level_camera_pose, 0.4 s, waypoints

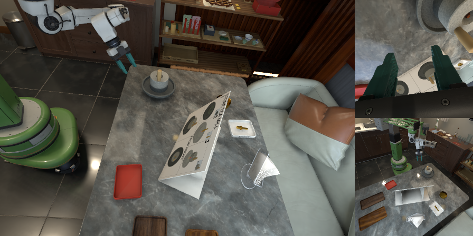R -168 605 788, 50 85 -18, 67 -25 69, 50. Base. Camera 805, 10 78 62, 99 -13 0
R458651447550585482567475569050 B500500500

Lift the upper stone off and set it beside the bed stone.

R475656453563577491527489596050
